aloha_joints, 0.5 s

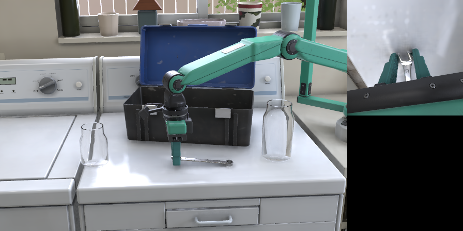R joints 27 66 41 73 15, 583 -301 21, 0 0 -100, -67 -74 0, 29. Camera 1419 467 551, -69 -64 -33, -67 74 -2
[0.476, 1.150, 0.717, 1.274, 0.262, 0.26]

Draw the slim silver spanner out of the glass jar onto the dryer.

[0.477, 1.159, 0.719, 1.260, 0.261, 0.41]
